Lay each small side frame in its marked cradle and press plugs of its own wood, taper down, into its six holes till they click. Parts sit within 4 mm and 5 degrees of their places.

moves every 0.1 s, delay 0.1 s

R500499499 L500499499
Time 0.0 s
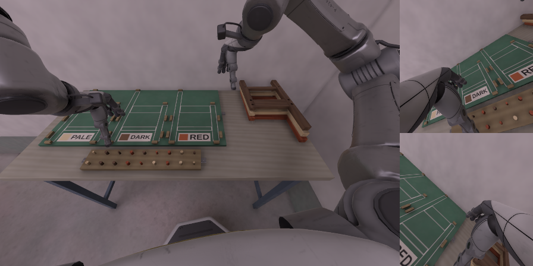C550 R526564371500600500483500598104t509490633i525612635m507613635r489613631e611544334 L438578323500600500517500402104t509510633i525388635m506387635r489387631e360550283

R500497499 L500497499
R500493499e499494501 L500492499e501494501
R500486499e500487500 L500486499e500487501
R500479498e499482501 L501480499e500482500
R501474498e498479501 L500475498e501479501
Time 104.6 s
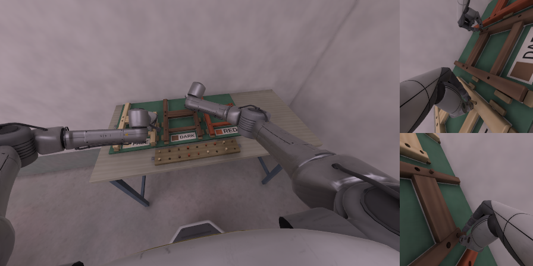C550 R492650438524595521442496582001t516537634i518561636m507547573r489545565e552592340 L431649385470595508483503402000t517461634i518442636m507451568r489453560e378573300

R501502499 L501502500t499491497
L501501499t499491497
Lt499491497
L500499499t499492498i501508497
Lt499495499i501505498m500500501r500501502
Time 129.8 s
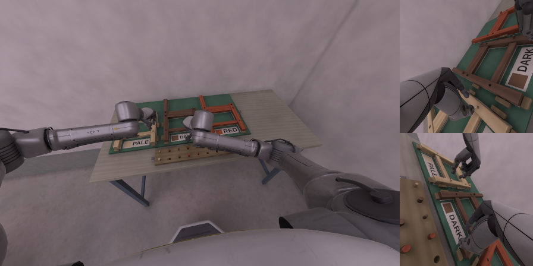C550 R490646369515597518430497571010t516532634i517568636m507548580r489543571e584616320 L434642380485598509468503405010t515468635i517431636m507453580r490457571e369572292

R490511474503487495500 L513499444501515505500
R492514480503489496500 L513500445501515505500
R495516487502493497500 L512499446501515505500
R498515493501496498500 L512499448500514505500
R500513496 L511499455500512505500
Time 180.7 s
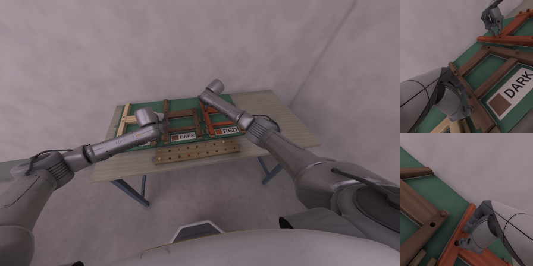C550 R512650439499600502474498597009t516532635i516567636m507547580r489543571e563601337 L449650386500600502500502400009t516468634i516430636m507453580r489456571e386599297

R502505498 L501499499
R500495498498500499500 L505487500498501501500
R505486494499496498500 L521481498499504503500i500502499
R513478486501491497500 L540482493501507504500e518493519
R524481476503487497500i501497499 L554490487501508506500e527498522
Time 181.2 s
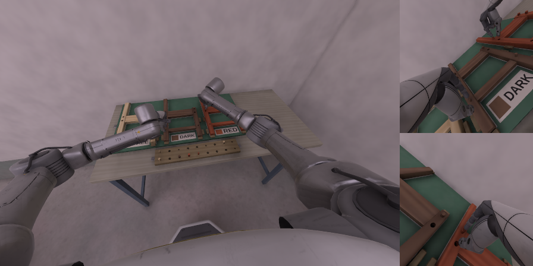C550 R513647436502600501471499596012t516532635i515574637m507547580r489543571e569601335 L455645383498600501496501400009t516468634i516432635m507453580r489456571e390597299

R533489470503486497500i501495499 L557496486501509506500i500499500e534502522
R537497469503485496500 L559500487501510506500e538504521
R537498470503484496500 L558502488502510506500e539504519
R537499469503484496500i500499500 L557502488502509506500e541503519
R537498468503484496500 L556502487501509505500e543502517
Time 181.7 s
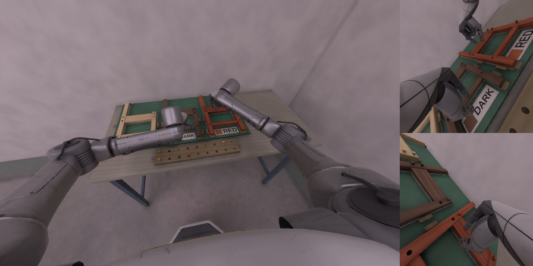C550 R528643424507599509449496586010t516532635i516570636m507547580r489543571e590604327 L481644378489599504481502402009t516468634i517431635m507453580r489456571e404598308

R537498468503484496500 L557501487501509505500e544500516
R536498469502485496500 L557501487502510505500e546499514
R537499469502485496500 L557501487502510505500e548498512
R537498468503484496500 L556502487502509505500e549496510
R537498468503484496500 L554503487502509505500
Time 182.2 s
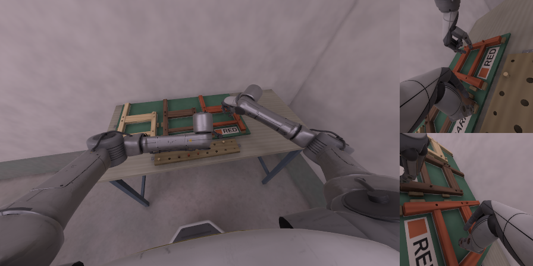C550 R549642407511598518426496567010t516532635i517569636m507547580r489543571e619599311 L513646372479597510463502407009t516468634i517431635m507453580r489456571e432597317

R536498469503484496500 L552504488502509505500
R534497470503485496500 L542511490501508504500
R532498472503486496500 L529518493501506503500
R527498476502489497500 L514520495
R522498481501491498500 L505517497
